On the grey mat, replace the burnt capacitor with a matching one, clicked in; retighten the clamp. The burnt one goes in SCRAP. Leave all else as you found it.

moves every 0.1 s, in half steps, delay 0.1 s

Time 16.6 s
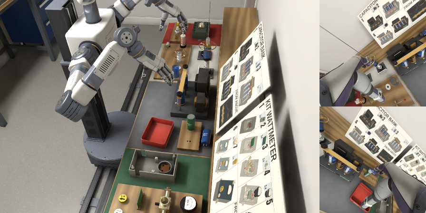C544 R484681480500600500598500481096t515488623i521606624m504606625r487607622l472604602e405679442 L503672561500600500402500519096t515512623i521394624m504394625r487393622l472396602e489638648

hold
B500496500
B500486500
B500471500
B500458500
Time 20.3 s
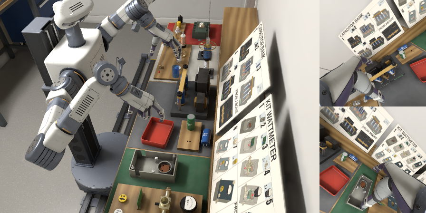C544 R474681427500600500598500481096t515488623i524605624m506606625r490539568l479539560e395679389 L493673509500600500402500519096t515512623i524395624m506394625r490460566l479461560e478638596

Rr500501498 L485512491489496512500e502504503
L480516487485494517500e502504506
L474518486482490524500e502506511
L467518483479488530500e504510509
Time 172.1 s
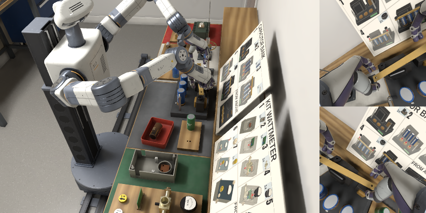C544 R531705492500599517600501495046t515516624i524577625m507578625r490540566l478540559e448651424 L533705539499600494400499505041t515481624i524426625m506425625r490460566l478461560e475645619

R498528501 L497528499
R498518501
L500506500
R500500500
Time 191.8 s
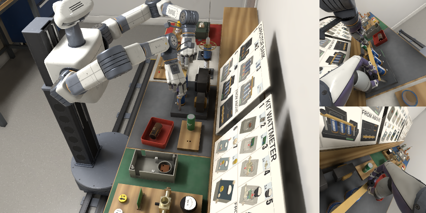C544 R507708487500600500522500402015t514529624i525559626m506561626r490543556l478541551e452637448 L516708537500600500517500599016t516470624i524441626m507438624r490457556l478459551e481675629

R499500503501506502500t504517495m500491496 L502500499500508500500
hold
Lt498481494
Rt501509498i498494498m499495498 L502500499t499489497i499506498m500503499
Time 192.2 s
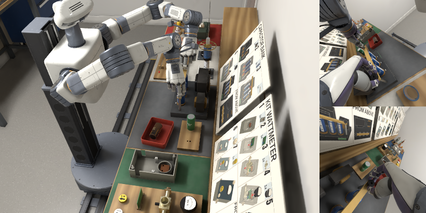C544 R507708487500600500514500401016t515529624i525559626m507561626r490543556l478541551e454638451 L516708537500600500524500597016t516471625i524441626m507439624r490457556l478459551e483676627

R501500502500496500500t500501500i500499500m500499500 L502498499500498500500t500499500i500501500m500501500
R501500502500492500500t499498500i500502500m500502500 L502498499500494500500t500502500i500498500m500498500
R501500502500488500500t500496500i500504500m500504500 L502498499500488500500t500504500i500496500m500496500
R501500502502468499500t500493499i500510499m500508499r500499502l500499502e485492481 L502500499500470500500t499506500i500490500m500492500r500501502l500501501
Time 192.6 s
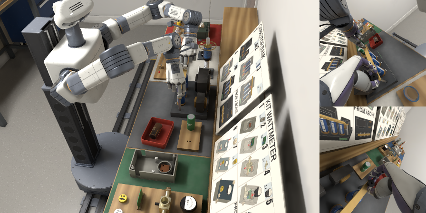C544 R507708487500600500517500402019t515528624i525561626m507563626r490543556l478541551e454638450 L516708537500600500522500598020t516473625i524439626m507437625r490457556l478459551e483676627

R500500500503432501500t500495500i499510499m500508499r500498504l500499503 L500500500500436500500t499505499i500490499m500494500r500502504l500501504
R499498498500404500500t500499500i499506500m500505500r500496505 L498500501502406499500t499501500i500494500r500501503l501502506e464464543
R497498499500394500500i499501500m500501500r500498506l501499505e457504416 L497498499500398500500i500499500m499499501r500501506
R497500499500396500500r500500504 L499498498499398498500r500501505l500500502
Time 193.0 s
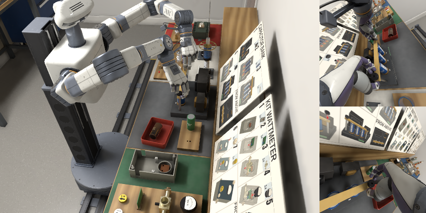C544 R507708488499600500562500421033t514523624i524571625m507570625r490540560l478540554e449637442 L517708537500600501475499597032t515477624i524430625m507431625r490459559l478460555e479673633

R500500500500396500500r500501503l500500503 L500500500500400500500r500500504l500500502
R502500499502398499500r500500502l500500502e456540407 L502500499500400500500r500500502e497450481
R500500500502398499500r500500502l500500502 L501500497500402500500r500500502
R499500498502400499500r500500502 L499500498500402500500l500500502
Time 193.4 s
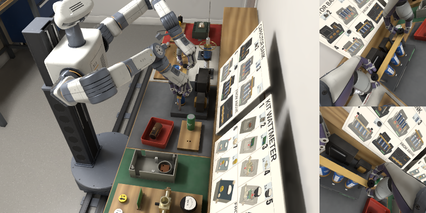C544 R507708488499600499598501481031t515524624i524570625m507570625r490540564l478540558e441642424 L517708537499600500419499559031t515476625i524431626m506430626r490459564l478461558e475663633

R501502497500400500500e472558435 L500500500500402500500e521452434
R503502498501404502500 L502502499502404499500r500500501
R503500501503406501500 L502500499502408499500
R503500501503408501500e515596468 L500500500503410501500l501500500e517456410
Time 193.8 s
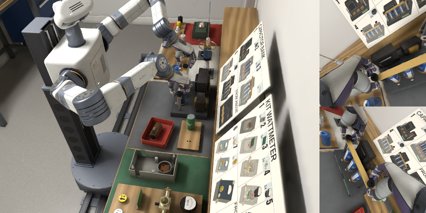C544 R507708488499600498588501547031t515524624i523570625m507570625r490541566l478540559e435653412 L517708537500600499400500497031t515476625i524431626m506430626r490460566l478461559e479654622

R502500499503404501500e532608484 L500500500501406502500e512456409
R501502497501402502500 L500502500501404502500e511464407
R502502499500396500500 L499502498501398502500e502460401
R501500502500386500500 L498502501502388503500e487446389
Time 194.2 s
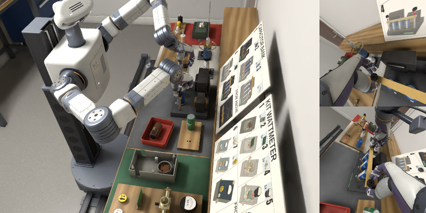C544 R507708487500600499540501592031t515524624i523570625m507570625r490541566l478540559e440670408 L517708537501600499422500437031t515476625i524431626m506430626r490460566l479461559e482647605

R500500500500376500500 L498498501501380502500e481454391
R500500500500372500500 L500498500500378500500
R501502502500378500500 L500500500500384500500e510514436
R502500503498400501500 L501502502501406502500
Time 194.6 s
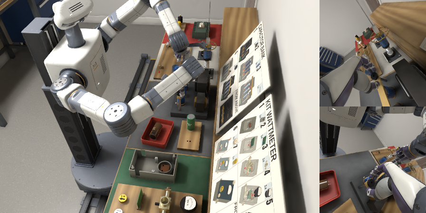C544 R507708487501600500458500591031t515524624i523570625m507570625r490541566l478540559e454677420 L517708537501600499494499400031t515476625i524431626m506430626r490460566l479461559e480639585

R501500502498420501500 L500500500501426502500e503508465
R498500501498432501500e531486558 L497500499501436502500e475474447
R499500498497444499500e522474548 L499498498500446500500e460456435
R499498498497468499500 L501496497499468498500
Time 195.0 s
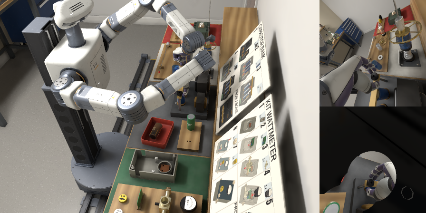C544 R507708488500600501417499555031t515524624i523570625m507570625r490541566l478540559e463677434 L517709537500600501545501411031t515476625i524431626m506430626r490460566l479461559e480640576

hold
hold
L501502502
hold
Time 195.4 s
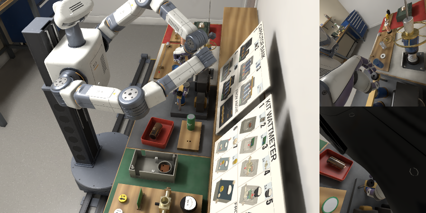C544 R507708487500600500412500547031t515524624i523570625m507570625r490541566l478540559e464674437 L517708537500600500553500415031t515476625i524431626m506430626r490460566l479461559e476636570

Rt500505500i500496500m500495500 Lt500494500i500506500m500506500
hold
R501500502500502500500i500496500m500495500 L500500500500502500500t500494500i500506500m500506500
R500500500500504500500t500504500i500496500m500495500 L500500500500504500500t500494500i500507500m500506500
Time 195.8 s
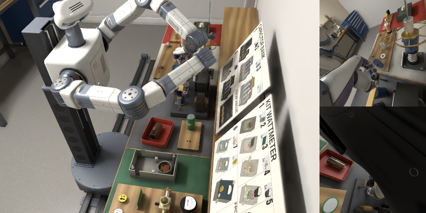C544 R507708487500600500412500548023t515528624i523566625m507566625r490541566l478540559e464674437 L517708537500600500553500415021t515471625i524435626m506435626r490460566l479461559e477636571

R500500500500506500500t500504500i500496500m500495500 L500500500500506500500t500499499i499502499m500501499
R500500500500506500500t500499500i500496500m500495500 L500500500500506500500t500493498i499504498m500503498r500500499e505504508
R502500499500508500500t501502500i500499500m500499500 L502500499500508500500t501486495i498506497m500505497r500500497l500500497e507506510
R502502499500514500500t501509498i499497499m499497498r500500499l501500499 L502500499500514500500t501482494i498510497m500508497
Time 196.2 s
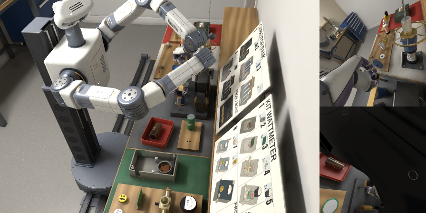C544 R507708488500600500414500551020t515528625i524563626m507562626r490541566l478540559e464674436 L517708537500600500549500413018t515470624i524436625m506437625r490460566l479461559e477636571

R501502497500534500500t502516496i499494498m499494497r500500497l501500497 L500500500500534500500r500500497
R499502498500574500500t502518494i499492497m499492496e465498439 L500500500500570500500m500508497r500500497l501499498
R499500498500608500500r500500497 L500500500500604500500l501499498e486476540
R499500498502624499500i499491497m500492497r500500497l500500498 L500500500500620500500r500500497l501499498e492484565
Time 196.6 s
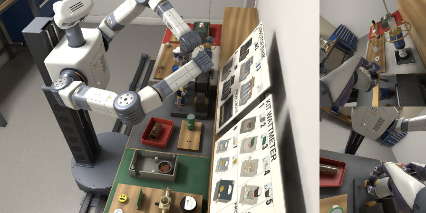C544 R507708487500600499437501578016t514531624i524563625m506561625r490540563l479540557e461674431 L517708537500600500517500402016t515469624i523437625m506437625r490460562l479460556e476635573

R498500501502626499500l500500498 L500500500500620500500r500500497l500500498e503500589
R498500501502624499500t504516495r500500497l500500498 L502498499499618498500
R498500501502620499500r500500497l500501498e425462441 L502500499499614498500i499509497r500499497l500500498
R498500501502608499500e436442465 L502500499499604498500
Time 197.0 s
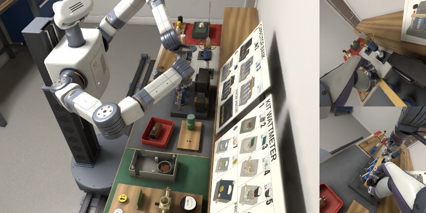C544 R507708487500600499518501598016t513531624i524562625m506561625r490540560l479540554e446671413 L516708537500600500438499421016t515469624i523437625m506438625r490460559l479460553e475633589

R498500501502598499500t504517495i498492498r500501497l500501498 L502500499500596500500
R499500503502594499500 L502500499500590500500r499499499l500499499
R499500503502592499500e476432514 L502498499500588500500e489526589
R499500503499590498500t505517495r499501499l500501499 L502500499498586501500
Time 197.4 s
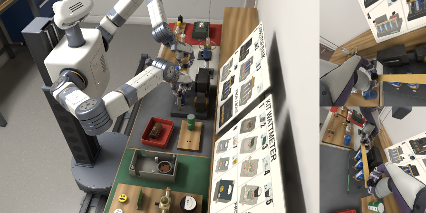C544 R507708487499600500576501565016t513530624i524562625m506560625r490541557l478541552e436660409 L516708537500600500403500476016t515469624i524438625m506437625r490458557l479459552e473636607

R499500503499592498500 L502500499498590501500r500499499
R499500503500598500500 L502500499497592499500e489550581
R501500502500602500500r500502499 L502500499497596499500
R501500502497598499500e537440581 L502500499498594501500
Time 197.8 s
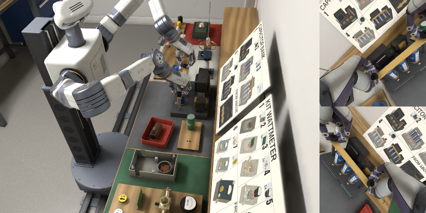C544 R507708487499600501600501505016t513530624i524562625m506561625r490542556l478542551e436647415 L516708537500600500408500538016t514469624i524438625m506438625r490458556l478458551e471644624

R501500502497596499500 L501500497498592501500
R501500502497596499500 L501500497500592500500e521582532
R503500501498598501500 L501500497500594500500e537610516
R504500502498602501500e542478597 L501500497498598501500t503483495i499506498l500500499e547622495
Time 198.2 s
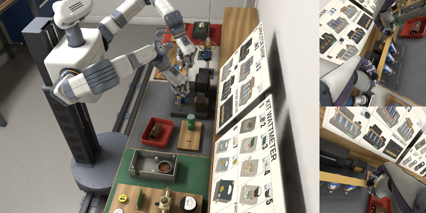C544 R507708487499600501582501442016t513530624i524562625m506561625r490543556l478542551e443638431 L517708537500600501449499586016t515470624i524439625m506438625r490457556l478458551e472657634

R503500501497612499500 L501500497499608503500e551606469
R503500501497612499500 L501500497499610503500
R503500501497578499500 L499500496499576503500
R503498501500534500500t506518494 L498500497499534503500t499483495i499508498m500505498
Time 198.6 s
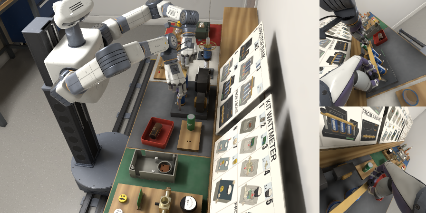C544 R507709488500600500522501402016t513530624i524562625m506561625r490543556l478542551e451636449 L517708537501600500517500598016t518470624i524438625m506439625r490457556l478458551e482677629

hold
hold
hold
Rt503509498i499495499m500496499 L498500497501498502500t499491498i499503499m500503499
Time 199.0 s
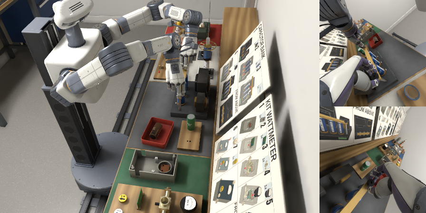C544 R507708488500600501515501401016t514531624i524562625m506561625r490543556l478542551e453636451 L517708537501600500524500597016t517470624i524438625m506439625r490457556l478458551e483678627

R503500501500496500500t499500500i500499500m500499500 L498500497501496502500t501500500i499500500m500501500
R503500501500490500500t500498500i500502500m500502500 L499500498501492502500t500502500i500498500m500498500
R502500499500480500500t500496500i500504500m500504500 L499500498501482502500t500503500i500496500m500495500
R502500499500448500500t501494500i500506500m500507500r500499502l500499501e479492468 L500502500501448502500t499504500i500493500m500492500r500501502l500501501
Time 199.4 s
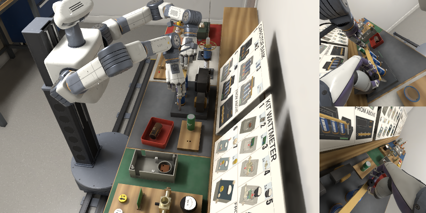C544 R507708488500600501519501402020t513529624i524564626m506563625r490543556l478542551e453636451 L517708537500600500520500598020t517473625i524437625m506438625r490457556l478458551e483678627

R502500499500414500500t502494500i500505500m500508500r500496504l501498505 L500502500501416502500t499504499r500503503l501502505e466468544
R498498501499396498500t501498500m500504500r500499505l500499503 L496500501500400500500t498502499i500497500r500502506l500501504
R497498499499394498500r500499503l501498504 L496498498500400500500r500501504l501502504
R499500498500396500500r500501504l501498503e457524409 L499500498500400500500l501501504e483452507
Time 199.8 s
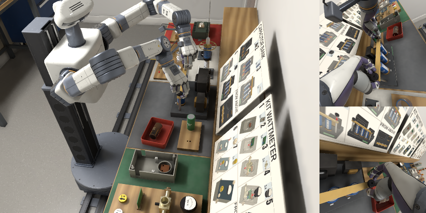C544 R507708488500600500570500429031t515523624i524569626m506570626r490541560l478540555e447636441 L517708537500600500465499594030t516476624i524431625m506431625r490460560l478460555e478673634

R502502499500398500500 L502500499500400500500r500500502l501501504
R500498500500398500500r500501503l500500502 L500500500500400500500r500500502l500499503e502444470
R499498498500400500500r500500502 L499498498499402498500r500500502l500500502
R501500497502402499500l500500501e468554430 L501498497500404500500r500500502l500500501e517444439
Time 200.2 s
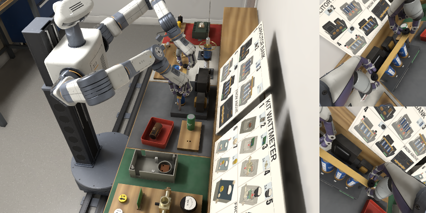C544 R507708488499600499600501491030t515524624i524569626m506570626r490542564l479538558e439642423 L517708537499600500414500550030t515476624i524431625m506431625r490460563l479461559e476663632

R502502499502404499500r500499501l500500501 L502500499500406500500r500500502
R502500499502406499500r500499501 L503502501503408501500r500500502
R502500499501408502500 L500502500503410501500e523464415
R502500499501408502500r500499501 L500500500501408502500
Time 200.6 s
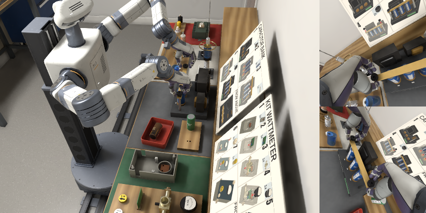C544 R507708488500600499584501554030t515524624i524569626m506570626r490541565l478539559e435653411 L517708537500600499401500489030t515476624i524431625m506431625r490460565l478461559e480654620

R502502499501406502500r500500501 L500500500501406502500e517474412
R502502499503402501500 L499502498501406502500e505460406
R501500502501392502500 L499502498502398503500e487438393
R500500500500382500500 L498500501501386502500e480438389
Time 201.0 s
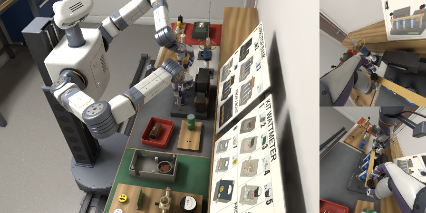C544 R507708487500600499533501594030t515524624i524569626m506570626r490540566l478539559e440666409 L517709537500600499427499431030t515476624i524431625m506431625r490460566l478461559e483647603

R501500502500374500500 L498498501501378502500e480458393
R501502502500372500500 L500498500500376500500
R501500502500386500500 L502500499500392500500e509514441
R501500502498410501500 L501502502501414502500
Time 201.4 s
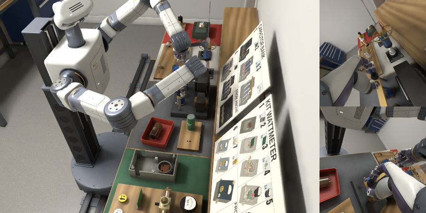C544 R507708487501600501451500587030t515524624i524569626m506570626r490540566l478539559e455673422 L517708537501600499502499400030t515476624i524431625m506431625r490460566l478461559e480639583

R500500500498428501500 L498500501501430502500e497498463
R498500501497434499500 L497500499501438502500e469468442
R500500500497452499500 L499498498500456500500e462460442
R499500498497476499500 L501498497499478498500
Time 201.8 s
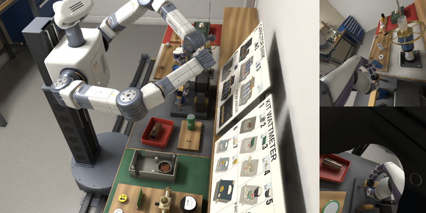C544 R507708488501600501415500552030t515524624i524569626m506570626r490540566l478539559e463674434 L517709537500600501548500413030t515476624i524431625m506431625r490460566l478461559e479639574

hold
hold
R501500502
hold
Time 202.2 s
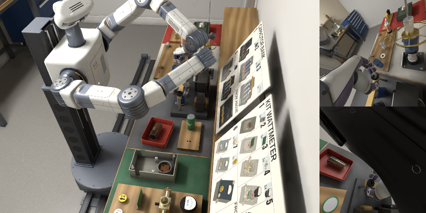C544 R507708487501600500412500547030t515524624i524569626m506570626r490540566l478539559e464673437 L517708537500600500553500415030t515476624i524431625m506431625r490460566l478461559e476636570

Rt500502500i500497500m500497500 Lt500499500i500502500m500502500
Rt500505500i500494500m500494500 Lt500496500i500505500m500505500
R500500500500502500500 L501500502500502500500
R500500500500504500500t500504500i500494500m500494500 L500500500500504500500i500505500m500505500
R500500500500504500500t500504500i500494500m500494500 L500500500500504500500t500497500i500505500m500505500
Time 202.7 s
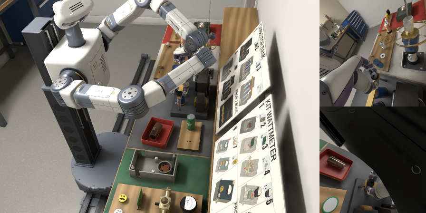C544 R507708488501600500412501547022t515528624i524565626m506565626r490540566l478539559e464673437 L517708537500600500553500415024t515473624i524435625m506435625r490460566l478461559e476636570

R500500500500506500500t500504500i500499500m500494500 L500500500500506500500i500501500m500501500e505506508
R502500499500508500500t500502499i499497499m500499499 L500500500500506500500t500497501m500499500e509508513
R502500499500512500500t501509498i499495498m500497498r500500498l501501499 L502500499500510500500t499500500i499503499m500502499
R502502499500516500500t501513496i499492497m500495496r500500497l501501497 L502500499500518500500t500494498i499507498m500506498r500500499l501500499
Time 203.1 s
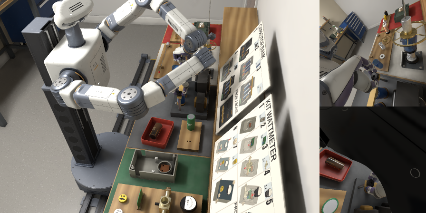C544 R507708488501600500414501551018t515529625i524563626m506561626r490540566l478539559e464673436 L517708537500600500549500413020t515471624i524436626m506436626r490460566l478461559e477637572

R499502498500548500500m500493497 L500500500500548500500t501488496i499510497m500509497r500500497l501500497
R500500500500590500500t502513496i498492498r500500497e454498427 L500500500500586500500t501485495i499511497m500510496
R501500497502618499500r500500497l500500498 L499500498500612500500i498509498m500508497r500500497e489478548
R499500498502624499500t503515496i498492498m499493497l500500498 L499500498500620500500t501485496i498508498r500500497l501500497e500492577
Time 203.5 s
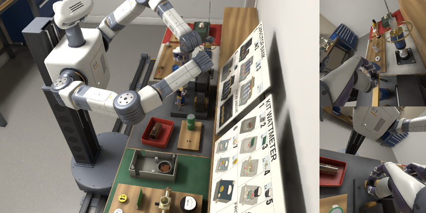C544 R507709488501600499436501577016t514530624i524562625m506561625r490540563l479540556e460674428 L517709537500600500519500402016t515470624i524439625m506438625r490460563l479461557e475634574

R500500500502624499500t503515495i498490497m499492496r500500497l500501498 L502500499500622500500i498509497e506502592
R500500500502622499500l501501498 L502500499499618498500r500500497
R500500500502616499500t503516495m500493497r500501497l500501498e429458451 L501500497499610498500r500499497l500500498
R500500500502606499500i499491497l500501498e442440474 L501500497500600500500
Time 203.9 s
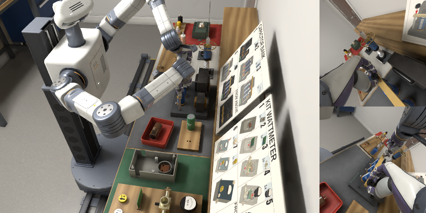C544 R507708487500600498515502599016t515530624i524562626m506561625r490540560l479540554e445670412 L517708537500600500440500420016t516470624i524439625m506438625r490460560l480461554e475633591

R500500500502596499500e451426491 L501500497500594500500
R500500500502592499500r500501498l500501498 L502500499500590500500r499499498l500499499
R500500500499592498500 L500500500498588501500e489530589
R501500502499592498500 L501500497498588501500
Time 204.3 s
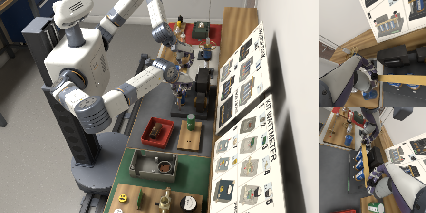C544 R507709487499600500575501566016t514530624i524561626m506561625r490541557l478542552e435657409 L517708537500600500403500475016t515470624i524439625m506438625r490459558l479461553e473636609

R501500502499596498500r499501499 L501500497498592501500t502485495i499508498r500499499l500499499
R501500502500598500500 L499500498500594500500e491554580
R501500502497598499500e529438577 L499500498499594498500
R500498500497596499500 L499500498498592501500
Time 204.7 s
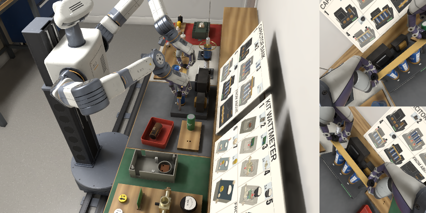C544 R507709487499600501600501507016t514530624i524561625m506561625r490542556l478542551e436644418 L517708537499600501407499537016t515470624i524439625m506438625r490458557l478459551e471645625

R501498502497596499500e539452592 L501500497498592501500
R503500501498598501500 L501500497498594501500e528592525
R500500500498600501500 L501500497500596500500e543618510
R503500501498606501500 L500500500498602501500e552626485
